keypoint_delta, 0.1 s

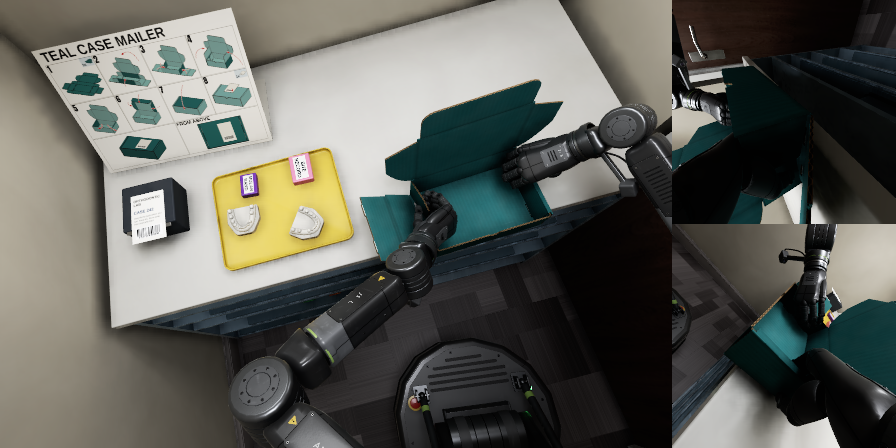R 324 814 367, -5 98 20, -96 1 -28, 4, tips 15 42 121, 21 60 124, 4 61 123, -12 62 121, -27 63 109. L 108 817 309, -26 56 79, -96 -14 -23, 0, tips 16 -39 124, 21 -54 125, 5 -51 124, -12 -47 120, -28 -51 109. Base. Camera 1704, -10 94 32, 99 10 0

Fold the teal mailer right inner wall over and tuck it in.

R498499499495499499504499501t504525487i499483494m500493498r500496499l500498500 L499507499500496503500496503t500486495i499510496m500501500r500501500l500499500 B500500500
